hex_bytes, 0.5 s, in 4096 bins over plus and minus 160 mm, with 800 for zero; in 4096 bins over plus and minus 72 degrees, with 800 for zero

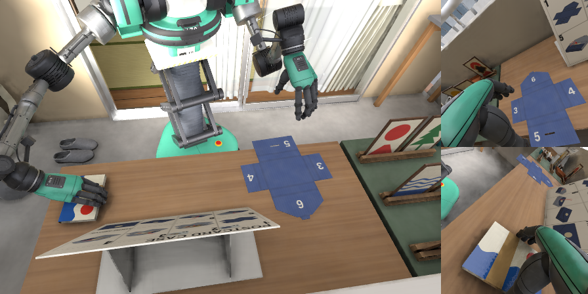R -407 666 321, -2 100 2, 99 2 11, 96, tips 15 -16 120, 21 111 121, 4 112 122, -12 112 118, -28 109 99. L 206 469 526, 0 100 0, -42 0 91, 96, tips 15 12 123, 21 -106 124, 4 -106 125, -13 -107 122, -28 -104 102. Base. Camera 695, 1 79 61, 100 -2 0

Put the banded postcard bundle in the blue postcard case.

8008008008008008001F57FF85381D8007AE81C80075C829800776814806796840800800800800800800000800800800800800800800800800800800800800800800800800800
